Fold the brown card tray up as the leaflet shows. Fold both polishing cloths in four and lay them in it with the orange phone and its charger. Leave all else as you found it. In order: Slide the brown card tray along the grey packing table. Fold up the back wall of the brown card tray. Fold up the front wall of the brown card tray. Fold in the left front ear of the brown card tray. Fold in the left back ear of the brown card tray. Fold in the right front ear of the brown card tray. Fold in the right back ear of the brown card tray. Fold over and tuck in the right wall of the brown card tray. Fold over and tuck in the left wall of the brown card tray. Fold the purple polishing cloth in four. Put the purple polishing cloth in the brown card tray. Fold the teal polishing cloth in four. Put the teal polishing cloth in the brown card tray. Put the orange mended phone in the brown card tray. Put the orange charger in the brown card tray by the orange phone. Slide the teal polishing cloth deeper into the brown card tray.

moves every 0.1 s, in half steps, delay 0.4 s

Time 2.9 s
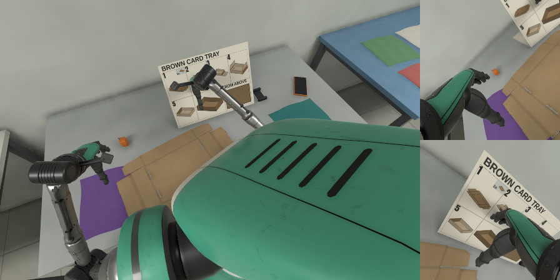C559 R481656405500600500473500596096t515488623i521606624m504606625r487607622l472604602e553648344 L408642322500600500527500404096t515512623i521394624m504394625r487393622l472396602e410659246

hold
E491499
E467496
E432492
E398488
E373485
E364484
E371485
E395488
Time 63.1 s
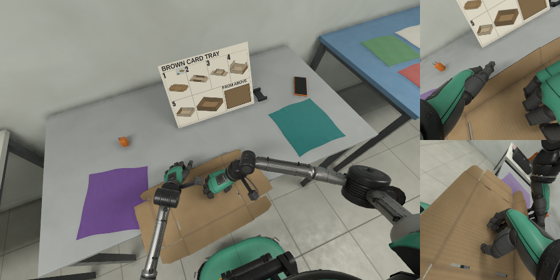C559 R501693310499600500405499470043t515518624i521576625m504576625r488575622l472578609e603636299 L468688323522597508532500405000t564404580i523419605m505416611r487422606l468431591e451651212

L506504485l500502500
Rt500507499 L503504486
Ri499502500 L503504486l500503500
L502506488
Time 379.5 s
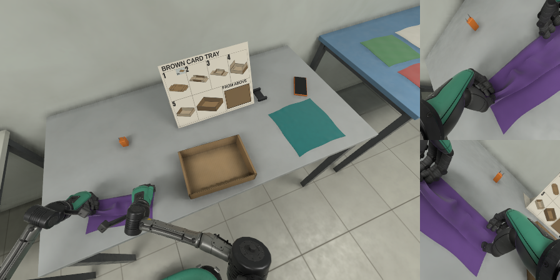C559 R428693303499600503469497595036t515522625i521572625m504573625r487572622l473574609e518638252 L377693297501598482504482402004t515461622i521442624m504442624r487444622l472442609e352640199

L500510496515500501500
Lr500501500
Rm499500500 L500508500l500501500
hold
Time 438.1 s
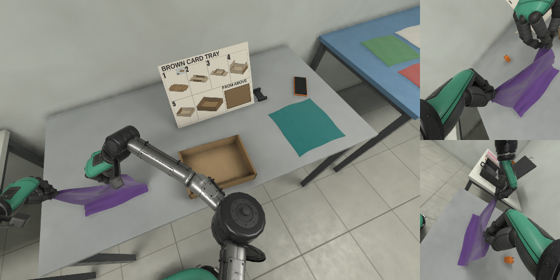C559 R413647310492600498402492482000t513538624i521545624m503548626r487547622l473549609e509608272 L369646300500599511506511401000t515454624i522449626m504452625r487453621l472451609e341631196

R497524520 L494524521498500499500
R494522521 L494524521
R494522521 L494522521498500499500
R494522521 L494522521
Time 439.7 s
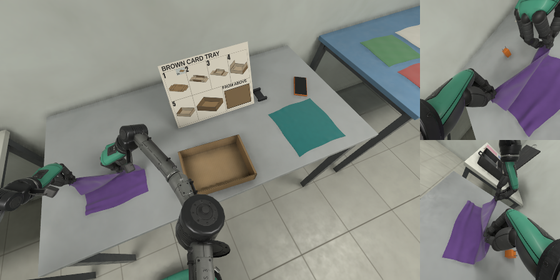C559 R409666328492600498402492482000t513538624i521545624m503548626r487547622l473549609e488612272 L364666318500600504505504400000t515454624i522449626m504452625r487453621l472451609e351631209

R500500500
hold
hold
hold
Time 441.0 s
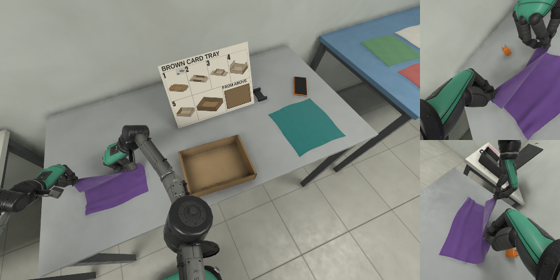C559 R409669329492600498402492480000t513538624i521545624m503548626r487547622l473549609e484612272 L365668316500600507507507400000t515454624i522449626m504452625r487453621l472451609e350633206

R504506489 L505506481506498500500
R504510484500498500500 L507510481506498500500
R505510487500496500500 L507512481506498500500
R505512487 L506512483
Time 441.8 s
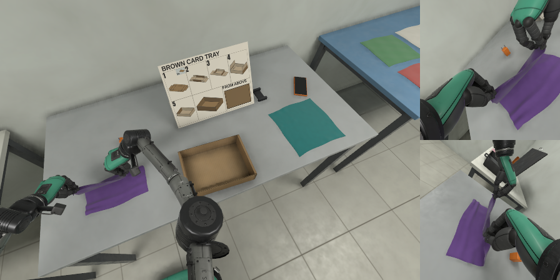C559 R410672324492600498404492475000t513538624i521545624m503548626r487547622l473549609e490614272 L368670308499599515510515402000t515454624i522449626m504452625r487453621l472451609e347638196

R504512484500496500500 L505512481506498502500
R505514487 L504514482504498501500
R504514489500496500500 L506516485504498500500
R504516489 L506518485504498500500
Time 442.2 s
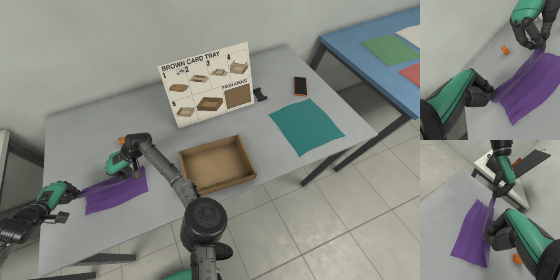C559 R411674321492600498404492473000t513538624i521545624m503548626r487547622l473549609e492616271 L369673305498598519512519403000t515454624i522449626m504452625r487453621l472451609e346640191

R503516486500496500500 L506520485506498502500
R505516487500496500500 L506520485506498502500
R505516487500496500500 L506518483504498500500
R504516489500496500500 L506518483504496500500
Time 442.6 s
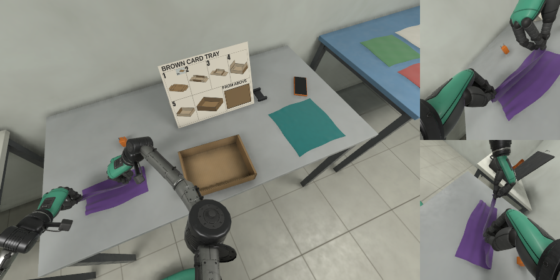C559 R412677319492600498405492471000t513539624i521545624m503548626r487547622l473549609e494618270 L370675302497597522513522403000t515454624i522449626m504452625r487453621l472451609e346642187

R502518488500496500500 L506518485
R502518490 L504520489504498501500
R504516491500498500500 L502520490504498501500
R503516493 L503520493504498500500
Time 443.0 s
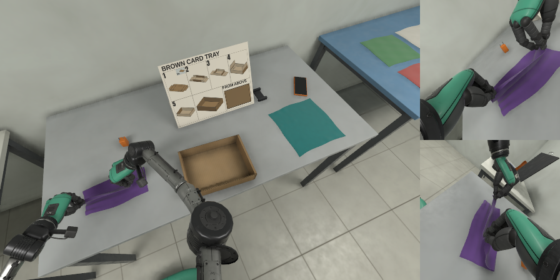C559 R413680316492600498405492469000t513539624i521545624m503548626r487547622l473549609e495620269 L371679299496597525514526404000t515454624i522449626m504452625r487453621l472451609e347645182

R503518493500498500500 L504518491
R501518492 L504518491504498501500
R502516494500498500500 L501518492
R501510496 L502512494
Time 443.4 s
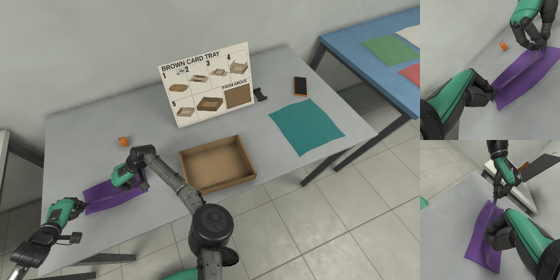C559 R413684314492600498406492467000t513539624i521545624m503548626r487547622l473549609e496621269 L372683296495596528516529405000t515454624i522449626m504452625r487453621l472451609e349647179

L501504498
hold
hold
hold
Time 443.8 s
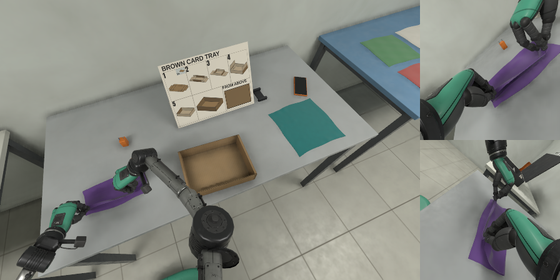C559 R413687313492600497406492466000t513539624i521545624m503548626r487547622l473549609e495623268 L372687295495595530517530406000t515454624i522449626m504452625r487453621l472451609e350648177

R503496499 L498496506
R504494500t508540477i497479488m502487492 L496494509t506462475i496524487
R504494500t506530485i498488493m502494495r500504500l499504500 L496494509t504472484i497518491m501506495r500496501l500496501
R504496500t504509496i500507501m501506499r500508500l499511501 Lt501496496i499501498m500495499r500491500l499491501
R504498500t502492500i500517501m500514499r499515500l499514500 Lt500513501i500491500m500487501r500487501l500485501
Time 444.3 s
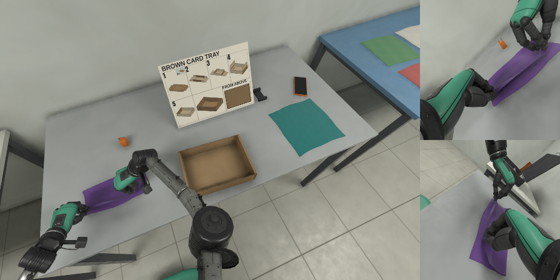C559 R414687313492600497406492466000t513539624i521545624m503548626r487547622l473549609e495623268 L372687296495595530517530406000t515454624i522449626m504452625r487453621l472451609e350648177

R506498502t502489501i500518501m499514500r500511500 Lt499517502i499490500m501486501r501491500l500490500
R506498502t502485502i499515500m500512500r501509500l501506499 L500498500498500499500t499518502i499492500m501487501r500492500
R506498502t500493501i500506500m500505500r501505500l501505500 L500496500t500508501m500495500l501497499
R504498500t500499500i500501500m500501500 Lt500501500m500500499
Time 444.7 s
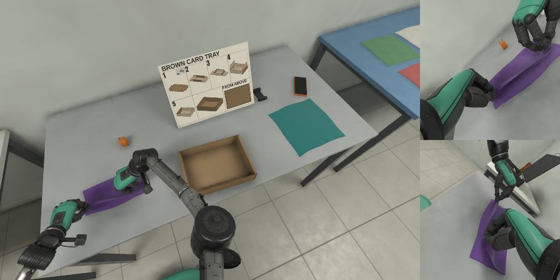C559 R414687313492600497406492466000t514541622i521553625m504555625r487555622l472559610e497623268 L372687296495595530517530406000t516455622i522445626m503447625r487445621l472443610e350648178

R504496501t500498500i500501500m500502500r500505500l500505500 L499498497t500501500i500498500m500500499r500497500l500496500
R504492501t500492500i500507500m500507500r500509500l500509500 L499494497498500499500t500506500i500492500m500494500r500492500l500491500
R504488501t500489500i500510500m500510500r500511500l500512500 L498488499496502500500t500508500i500491500m500492501r500492500l500491500
R506486502l500509500 L498484499494504500500
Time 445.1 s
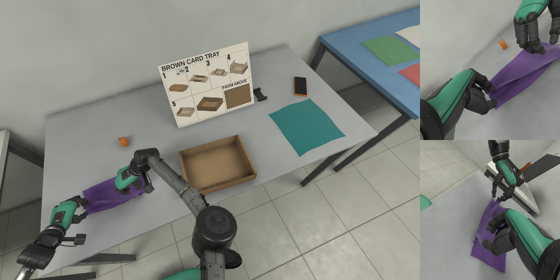C559 R415687313492600497406492466023t515528624i521566625m504566625r487564622l473566609e497623268 L372686296495596529517530406019t515470625i521438626m504436625r487437621l473436609e350647179

R506484502e509486505 L498484499494504498500m500497500
R507484503i500502500e508486507 L498484499494502498500
R505484504501500498500e507490505 L498484499496502500500
R506486502 L499486497496504500500e486488508
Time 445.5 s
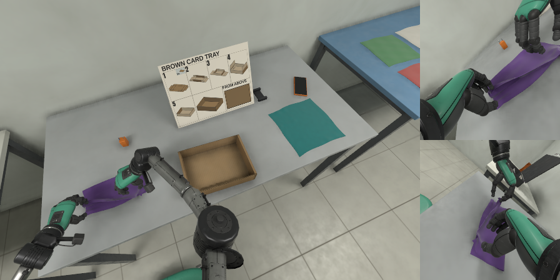C559 R416685313492600498406492466041t515519624i521575625m504575625r487575622l473578609e499622268 L371684296495596527516527405033t515477625i521429626m504429626r487429622l473427609e348646180

R506484502 L498486499496504499500
R507482503 L498484499494504498500
R506486502 L500486500
R504490501
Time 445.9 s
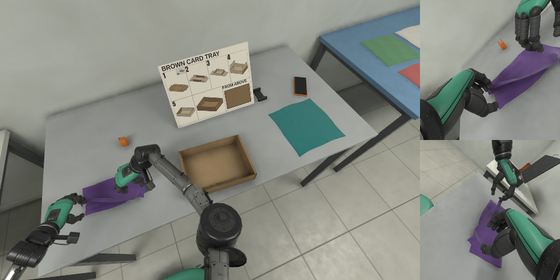C559 R418682314493600498406493466044t515517624i521576625m504576625r487576622l473579609e500620269 L371682296496597523514524404034t515478624i521428626m504428625r487429622l473426609e346644181

L498496499498500499500
hold
R498500499501500498500
hold
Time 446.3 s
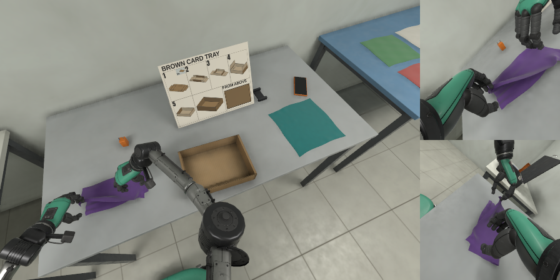C559 R419679315493600498406493466044t515517624i521576625m504576625r487576622l473579609e501619269 L371679296497598521512521403034t515478624i521428626m504428625r487429622l473426609e345643182

R500498500
hold
hold
hold
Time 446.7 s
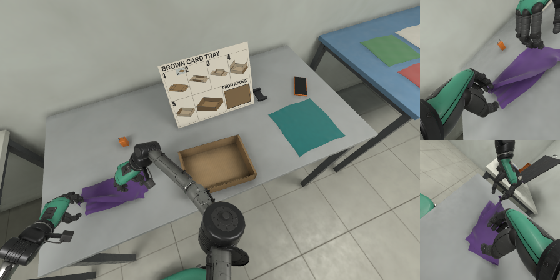C559 R419679315494600498406493466044t515517624i521576625m504576625r487576622l473579609e501619270 L371679296498598520512520403034t515478624i521428626m504428625r487429622l473426609e345642182

R500498500
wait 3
R500500500 L503506493497500501500
L505512487496498500500
L506516483494498500500
L506514483494498498500
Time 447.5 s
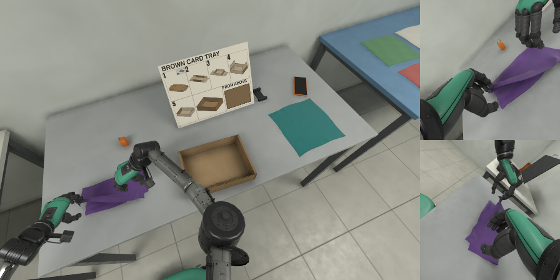C559 R419679315494600498406493466044t515517624i521576625m504576625r487576622l473579609e501618270 L371679296498598520512521403034t515478624i521428626m504428625r487429622l473426609e345642182

L506514483494498498500
L506514485494498500500
L504516489494500500500
L503516493494500500500
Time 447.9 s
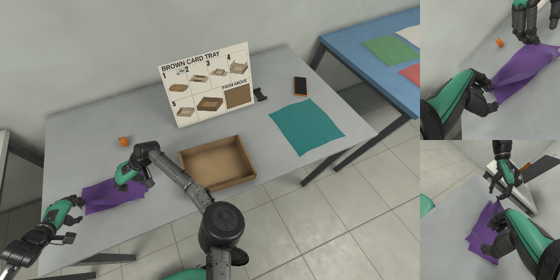C559 R419679315494600498406493466044t515517624i521576625m504576625r487576622l473579609e501619270 L372682293498599517513517402034t515478624i521428626m504428625r487429622l473426609e345643181

L502518494494498500500
L502518494494498498500
L502518494496498499500
L502516494496498499500
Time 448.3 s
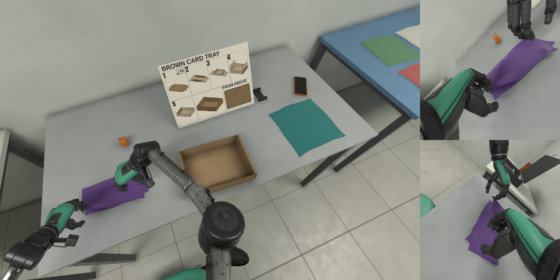C559 R419679315494600498406493466044t515517624i521576625m504576625r487576622l473579609e501619270 L373686290498599512514512402034t515478624i521428626m504428625r487429622l473426609e345644180

hold
hold
hold
hold
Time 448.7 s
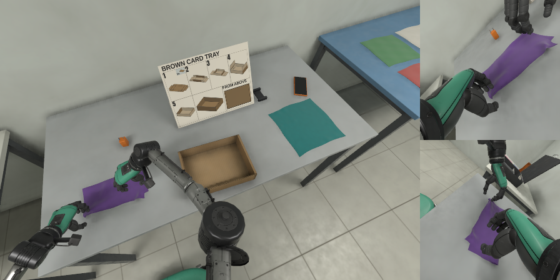C559 R419679315494600498406493466044t515517624i521576625m504576625r487576622l473579609e501619270 L373689289499600509516509402034t515478624i521428626m504428625r487429622l473426609e346644181

Lt500504501i499495501m500504498r500501500
Lt500514502i498484502m500517487r501511495l501506499
Lt500525501i496474500m501526469r502529475l504523490
Lt500529498i495473497m502523460r503530455l506533472
Lt500521496i496482496m502510468r502517457l505528458
L501500498m501502480r501504473l501511465
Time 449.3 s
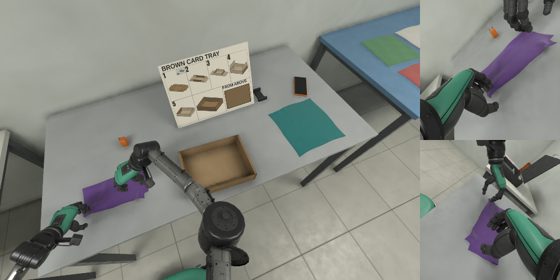C559 R419679315494600498406493466044t515517624i521576625m504576625r487576622l473579609e501619270 L373689289499600509516509402039t515483626i520422627m504435622r487431621l473427609e347645181

Lr500500491l500501479
Lm500500495r500500494
Ll501500496
hold
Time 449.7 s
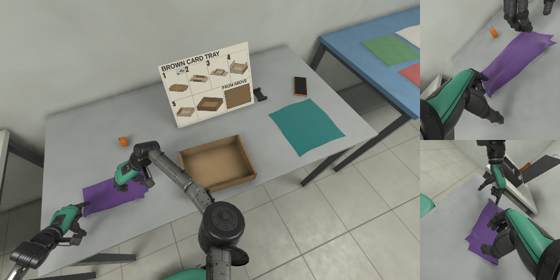C559 R419679315494600498406493466044t515517624i521576625m504576625r487576622l473579609e501619270 L373689289499600509516509402069t515511623i515396624m506456579r490460572l478462568e347645181

hold
hold
hold
hold
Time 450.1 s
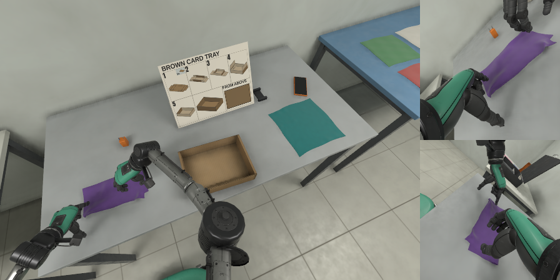C559 R419679315494600498406493466044t515517624i521576625m504576625r487576622l473579609e501619270 L373689288499600509516509402071t515512623i515396624m506456574r490460566l479461560e346645180

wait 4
R504496501 L500498500
R518486504500502500500 L502490505
R534472511 L505478508497500501500
R552460515501504498500 L508470512497498501500
R559454518 L510466512498498499500
R556458517499504497500 L510468512498498499500
R548464514 L510472512
R546476513500502500500 L513482516500498500500
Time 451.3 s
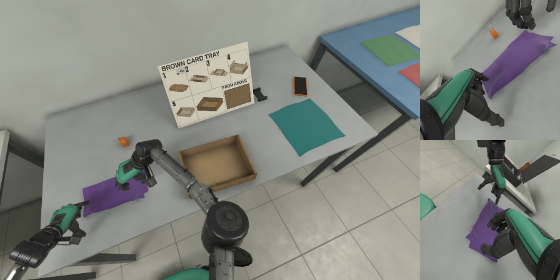C559 R425674317494600499406494467044t515517624i521576625m504576625r487576622l473579609e507617270 L374686290499600508516508402071t515512623i515396624m506456574r490460566l479461560e347644183

R550488515500502500500 L520490520500498500500
R561494519 L531494527498496499500
R571496520e533486493 L536494530
R579494523501502498500 L541496533498496499500
